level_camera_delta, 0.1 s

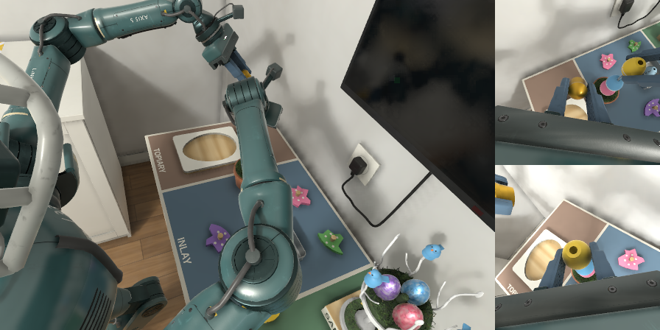R 82 428 562, 25 70 66, 93 0 -35, 38. L 35 379 675, 69 73 -4, -22 15 -96, 26. Base. Camera 689, 8 73 68, 99 -11 0

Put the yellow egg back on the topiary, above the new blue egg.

R500503500500500500497 L500500500500500500474
